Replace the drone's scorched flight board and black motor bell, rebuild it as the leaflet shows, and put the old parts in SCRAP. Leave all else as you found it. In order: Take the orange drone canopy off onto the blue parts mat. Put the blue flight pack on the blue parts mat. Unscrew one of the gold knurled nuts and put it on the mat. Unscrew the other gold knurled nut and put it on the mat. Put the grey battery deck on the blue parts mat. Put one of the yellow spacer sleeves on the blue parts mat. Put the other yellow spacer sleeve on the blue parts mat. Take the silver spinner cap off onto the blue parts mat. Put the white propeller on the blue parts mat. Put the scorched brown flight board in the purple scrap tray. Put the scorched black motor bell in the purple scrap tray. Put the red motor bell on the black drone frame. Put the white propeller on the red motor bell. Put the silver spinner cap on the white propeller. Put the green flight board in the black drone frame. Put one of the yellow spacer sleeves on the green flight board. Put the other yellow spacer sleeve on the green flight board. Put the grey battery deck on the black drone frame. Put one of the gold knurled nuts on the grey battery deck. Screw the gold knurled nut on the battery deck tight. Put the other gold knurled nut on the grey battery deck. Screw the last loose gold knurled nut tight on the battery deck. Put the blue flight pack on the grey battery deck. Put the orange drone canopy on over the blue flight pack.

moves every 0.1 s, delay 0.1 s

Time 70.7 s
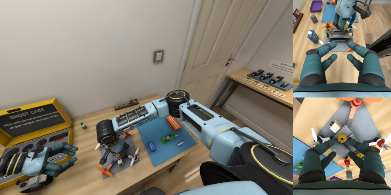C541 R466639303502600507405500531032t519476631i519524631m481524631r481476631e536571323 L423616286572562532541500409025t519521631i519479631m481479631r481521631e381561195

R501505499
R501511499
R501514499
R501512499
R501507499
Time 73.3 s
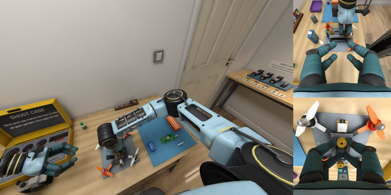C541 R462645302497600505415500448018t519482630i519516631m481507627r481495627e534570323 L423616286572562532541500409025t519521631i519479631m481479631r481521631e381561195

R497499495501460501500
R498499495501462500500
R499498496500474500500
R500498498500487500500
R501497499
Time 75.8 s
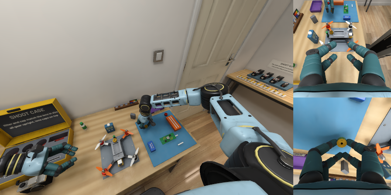C542 R501646349495600505419499441018t519482630i519516631m481507627r481495627e572564325 L423615286572562532541500409025t519521631i519479631m481479631r481521631e381561194

R541512547501513499500e507502497
R537513542501510500500
R528516532501507500500
R519518521501505500500
R510517510
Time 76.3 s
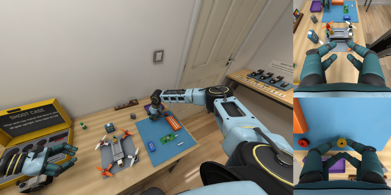C542 R518653368496600505410499457018t519482630i519516631m481507627r481495627e576566323 L423616286572562532541500409025t519521631i519479631m481479631r481521631e381561194

R504514503
R501509499
hold
hold
hold
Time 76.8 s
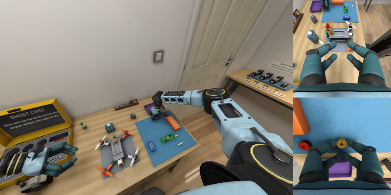C541 R521658371497600506409500460017t519482630i519516631m481507627r481495627e574569323 L423616286572562532541500409025t519521631i519479631m481479631r481521631e381561195

hold
R500502499t500509497i500485494m500494497r500506497
R500502499500501500500t500503499i500495498m500498499r500502499
Rt500499500i500501500m500501500r500499500
R500501499500500500500t500497500i500503500m500503500r500497500
R500493499t500495500i500505500m500505500r500495500
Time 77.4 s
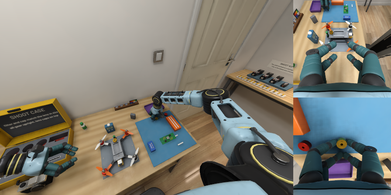C541 R521658371497600506408500461020t519481630i519517630m481509628r481494627e574569323 L423616286572562532541500409025t519521631i519479631m481479631r481521631e381561195

R498484497t500493500i500507500m500511502r500487502
R491475492502502501500t500495501m500512503r500486503
R482472484503505501500t500499501m500510503r500487503
R470474475504509502500m500507502e500488502
R460478467505512502500i500500501r500495501e491489505
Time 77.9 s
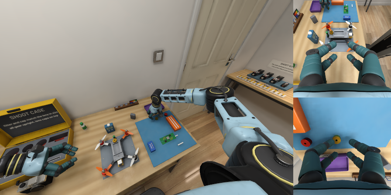C542 R516650368497600508407500463033t519475631i519524630m481521630r481480630e576566323 L423616286572562532541500409025t519521631i519479631m481479631r481521631e381561194

R453483463506515502500
R450485460507516502500
R450486460508518502500
R450486460508518502500
R451487460509519501500
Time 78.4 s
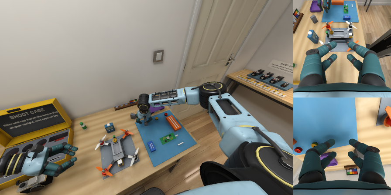C542 R496643352498598520401500486032t519476631i519524631m481523631r481477631e569563325 L423616286572562532541500409025t519521631i519479631m481479631r481521631e381561194

R451487460509519501500
R450487460509519500500e443502500
R450487460508518500500e439500496
R450487461507517500500
R452487462507515499500
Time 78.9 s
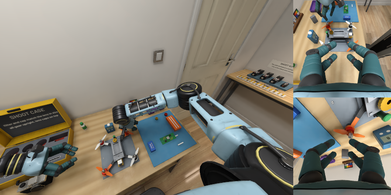C542 R474637335505594533401500514032t519476631i519524631m481523631r481476631e547564327 L423616286572562532541500409025t519521631i519479631m481479631r481521631e381561194

R457491465506512499500
R464496470504509499500
R476503479503506500500
R487508488502504501500
R496508495
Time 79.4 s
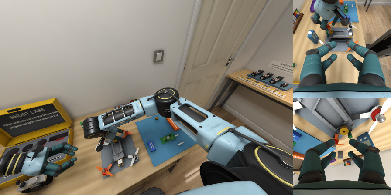C541 R457635323513592538405501530032t519476631i519524631m481523631r481476631e524566319 L423615286572562532541500409025t519521631i519479631m481479631r481521631e381561195

hold
R501501499
R501500499500500500500
hold
hold
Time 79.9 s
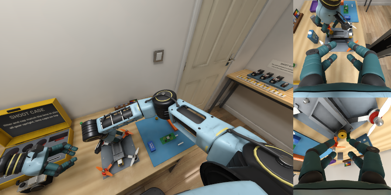C541 R456637322512591539405500531032t519476631i519524631m481523631r481476631e522567318 L423615286572562532541500409025t519521631i519479631m481479631r481521631e381561195

R501506499
R501513499
R501517499
R501515500
R501510500
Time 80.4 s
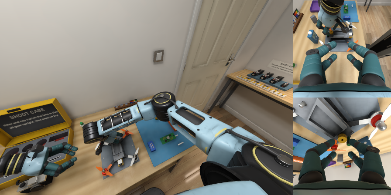C541 R456641322513591538405500531032t519476631i519524631m481523631r481476631e521569317 L423615286572562532541500409025t519521631i519479631m481479631r481521631e381561195

hold
hold
hold
Rt500505500i500494499m500495500r500504500
hold
Ri500494500m500495500r500504500
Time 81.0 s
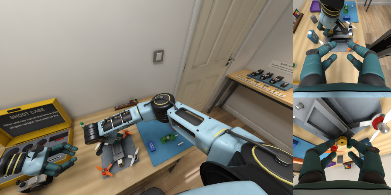C541 R456642322513591538405500531031t518476631i519523631m481523631r481477631e521571317 L423615286572562532541500409025t519521631i519479631m481479631r481521631e381561195

Rt501505500i500495500m500495500r500504500
Rt501505500i500501500m500495500r500504500
Rt501500500i500501500m500495500r500504500
Rm500495500r500504501
Rm500495500r500504500
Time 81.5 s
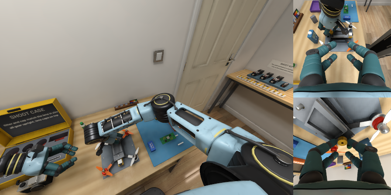C541 R456643322513591538405500531023t519481631i519520631m481515631r481483631e521571317 L423615287572561532541500409025t519521631i519479631m481479631r481521631e381561195

Rm500495500r500504500
Rm500495500r500505500
Rm500495500r500505500
Rm500495500r500505500
Rm500496500r500505500
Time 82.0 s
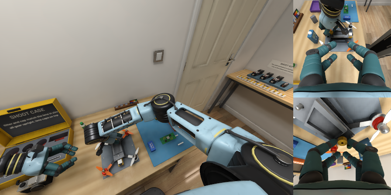C541 R456643322513591538405500531024t519481631i519520631m481508631r481489631e521571317 L423615286572562532541500409025t519521631i519479631m481479631r481521631e381561195

Rm500497500r500505500
Rt500504499i500492498m500493497r500506497
Rt500505499i500490497m500492496r500508496
Rr500507496
hold
hold
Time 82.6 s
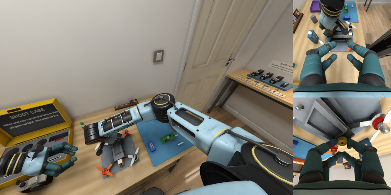C541 R456643322513591538405500531021t519481631i519519631m481505631r481493631e521571317 L423615286572562532541500409025t519521631i519479631m481479631r481521631e381561195

hold
R501500500500498500500
R501500500500491500500
R500500500500483500500e506493505
R499500500501477501500
R499500501501475501500
R499500501501474501500t499506498i500490497m500491496r500509496
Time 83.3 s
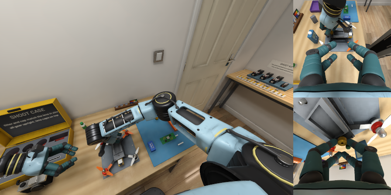C541 R455643322507592540401500516020t519482631i519518631m481505631r481493631e523569318 L423616287572561532541500409025t519521631i519479631m481479631r481521631e381561195

R499501502500474500500t499506498i500490496m500490495r500510495
R499501501500474500500t500507498i500488496m500488494r500511495
R499500501500474500500t500507498i500487496m500487494r500513494
R499499500501471500500t500508497i500487495m500486493r500514493
R498500500501468500500t500509497i500486495m500485492r500515493e516490508
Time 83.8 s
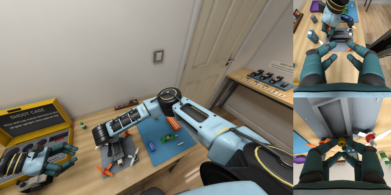C541 R454643322491592539403500477017t519483630i519517630m481504631r481493630e528567321 L423616287572561532541500409025t519521631i519479631m481479631r481521631e381561195

R498500500500466501500t500510497i500484494m500484491r500516492
R498500499500465501500t500511496i500483493m500483490r500517491
R498500499500464500500i500482492m500482489r500518490
R498499498500464500500t499512496i500481492m500481489r500519490
R498499498500464500500t499513495i500480491m500480488r500521488e513490505
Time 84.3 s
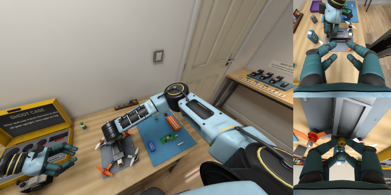C541 R452643321473591530426500433017t519483630i519516630m481504630r481493630e535563325 L423616287572562532541500409025t519521631i519479631m481479631r481521631e381561195

R498499498500466501500t499514495i500479491m500479488r500522488
R499500498500476501500t500515494i500478490m500478486r500523487
Ri500477489m500477485r500524486
Rt500516493i500476488m500475484r500525485
Rt499517493i500475487m500474483r500526484
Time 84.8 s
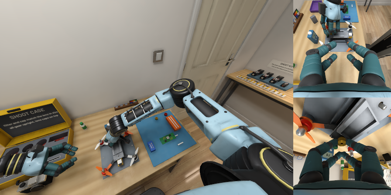C541 R451643320463592516459499409016t519483630i519516630m481504630r481494630e539560326 L423615286572562532541500409025t519521631i519479631m481479631r481521631e381561195

Rt499518492i500474486m500473482r500526483
Rt499514495i500479491m500479488r500521488
Rt500505499i500493498m500493497r500507497
Rt500499500i500501500m500501500r500499500
Rt500497500i500503500m500503500r500497500
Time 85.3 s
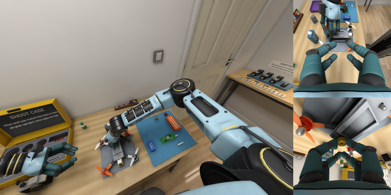C541 R452643320463592516460499408017t519483630i519516630m481504631r481494630e539560326 L423615286572562532541500409025t519521631i519479631m481479631r481521631e381561195

Rt500496500i500504500m500504500r500496500
R500497499
R501493499
R501489499t500501500m500502500r500498500
R502488500t500501500i500498500
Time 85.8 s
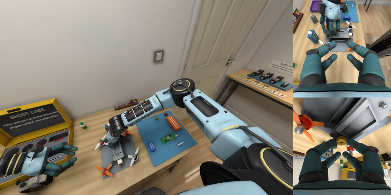C542 R451642320463591516460500408025t519479630i519520630m481508631r481489631e540560326 L423616286572561532541500409025t519521631i519479631m481479631r481521631e381561194

R501491500t500502500i500499500m500510500r500492500
R501495500m500510500
Rm500509500r500493500
Rt499500501i500501501
hold
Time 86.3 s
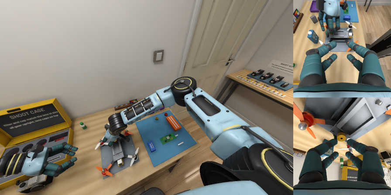C541 R451639320463591516460500408023t519481630i519519630m481518631r481482631e540558326 L423616286572562532541500409025t519521631i519479631m481479631r481521631e381561194

R502500500500502499500t499504500i500496500m500495500r500504500
R501500502497512494500t500505500i500495500m500495500
R500501505493523487500t500505500i500495500
R500502506489531483500t500504500i500496500m500495500r500504500
R501503504487532483500t500505500i500496500m500495500r500504500e468504489
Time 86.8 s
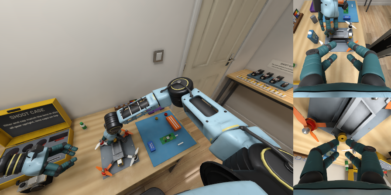C541 R451639321474595516445500416014t518485631i519516631m481515631r481484631e537558325 L423615286572562532541500409025t519521631i519479631m481479631r481521631e381561194

R501501502490523489500i500495500r500504500
R502501500t500504499i500494498m500495498r500505498
R502504500t500512494i500481491m500481491r500519491
R501508500500497500500t500504499i500495498m500494498r500505498
R499507498501479500500t500508497i500489495m500488495r500512495
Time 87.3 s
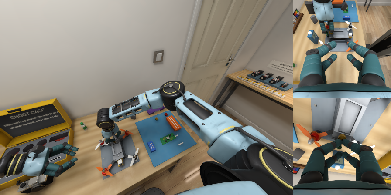C541 R452642322490599510426500433000t518494629i519506628m481505628r481493628e529560323 L423616286572562532541500409025t519521631i519479631m481479631r481521631e381561195

R497504495501459500500t500501500i500498499m500497499r500503499
R497504493501444500500t500495502i500504502m500505502r500496502
R498504492500439500500t500494503e503502501
R499504492500437501500t500492504i500505503r500497502
R501504492500437501500t500492504i500505503
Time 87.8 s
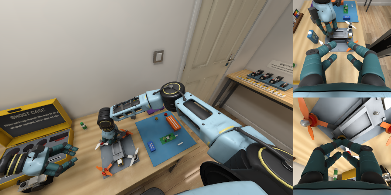C541 R450642320487599502483500401000t519494629i519507629m481509630r481490630e529561323 L423616287572562532541500409025t519521631i519479631m481479631r481521631e381561195

R503504492500437501500t499491504i500506503
R504505493500437501500i500506503e500505499
R505505493500437501500t499490504
R506505493500437501500i500507503
R507505494500437501500t499489504i500508504
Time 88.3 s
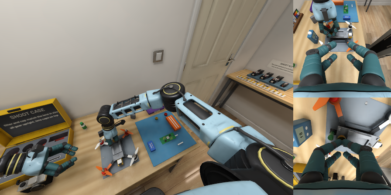C541 R452641316491599491570500428000t519493630i519507630m481510631r481489631e529562323 L423615287572562532541501409025t519521631i519479631m481479631r481521631e381561195

R508504495500440501500t499488504e494505497
R506500497499457501500i500509504e497500499
R504497498t499488504
R502497499i500509503
R502497499t500503499
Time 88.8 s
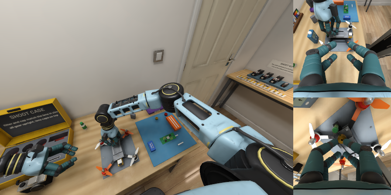C541 R454640314498599487599500486014t518482634i519512632m481510631r481489631e528562322 L423615286572561532541500409025t519521631i519479631m481479631r481521631e381561195

Rt501508497i500499499
Ri500495498
hold
R501500500500504500500
R498500501500524500500t500501500i500498499
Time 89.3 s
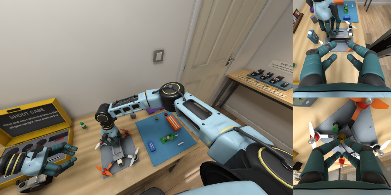C541 R454640314498599486599500486008t519488631i519512632m481510631r481489631e529562322 L423615286572562532541500409025t519521631i519479631m481479631r481521631e381561194

R495500502500547500500
R494499504500564500500e505496502
R494499505500569501500e504494502
R495499507500571501500e501495501
R497499508499572501500e501495501
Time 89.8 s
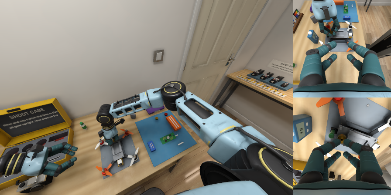C542 R451640316489599492561501421006t519489631i519511631m481510631r481489631e530561323 L423615286572562532541500409025t519521631i519479631m481479631r481521631e381561194

R499499509499572501500e498495500
R501499510500572500500e497496499
R503500509500571500500e494497498
R505500508500572500500e495498498
R507500507500572501500e495499498
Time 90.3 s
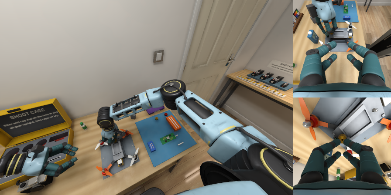C541 R451640321488599506458501409006t519489631i519511631m481510631r481489631e530559323 L423616286572561532541500409025t519521631i519479631m481479631r481521631e381561195

R509499506500572501500e492500497
R510499504500572501500e494501497
R511499502499572501500e494503497
R511500500499572500500e493504496
R511500498499571500500e493505496
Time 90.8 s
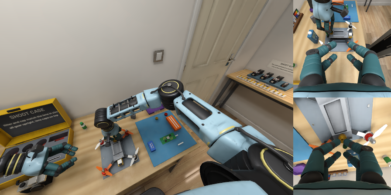C541 R455640323499599514400500496006t519489631i519511631m481510631r481489631e527559322 L423615286572562532541500409025t519521631i519479631m481479631r481521631e381561195

R510500496500571500500e493505496
R510500494500571500500e495506497
R508499493500572500500e495507497
R507499491500572500500e498507498
R504499490500572500500e499507498
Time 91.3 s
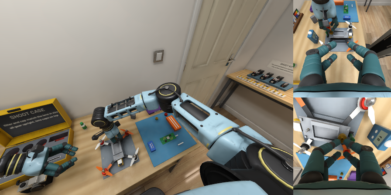C541 R459640321512599507450500587006t519489631i519511631m481510631r481489631e525561321 L423616286572562532541500409025t519521631i519479631m481479631r481521631e381561195

R503500489500571500500e501507499
R500499490500571500500e503506500
R498500490500571500500e503507500
R496500491500572501500e504507501
R495499492500569501500e506505502
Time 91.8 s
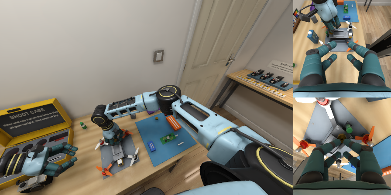C542 R459640316512599493553500585006t519489631i519511631m481510631r481489631e526564320 L423616286572562532541500409025t519521631i519479631m481479631r481521631e381561195

R496500495500554500500e505505501
R497500497500537500500e504502501
R498499498500525500500
R498499498500520501500e501497501
R497499494499518500500e489466499
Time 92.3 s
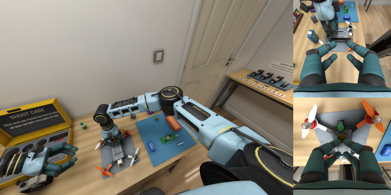C542 R456640314504599487595500531005t519489631i519511631m481510631r481489631e528565321 L423616286572562532541500409025t519521631i519479631m481479631r481521631e381561195

R499500495499518500500e471432490 Le500502501
R500500501500520500500e464424481
R501501507501517500500e472449481
R501506506e485481488
R504507503501486500500
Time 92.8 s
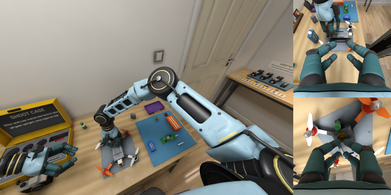C541 R455641314501599486600500505005t519489631i519510631m481510631r481489631e519544317 L423616286572561532541500409025t519521631i519479631m481479631r481521631e382562195

R508507503500459500500
R509506505500439500500
R509505506499430500500t500502499i500502502
R508505508500428500500
R507505509500427499500
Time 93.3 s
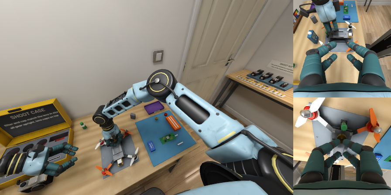C541 R457642316509599491574500567005t518488631i519509630m481510631r481489631e517546317 L423616287572562532541501409025t519521631i519479631m481479631r481521631e381562196

R504505509500427499500t500503500i500502503
R502505510499427499500t500502500i500504503e498506499
R500505509499427499500t500505498i500497500m500494498r500506498
R499506509499427498500t500508496i500491496m500489495r500512495
R496505508500427498500t500507497i500493497m500491496r500510496e501505501
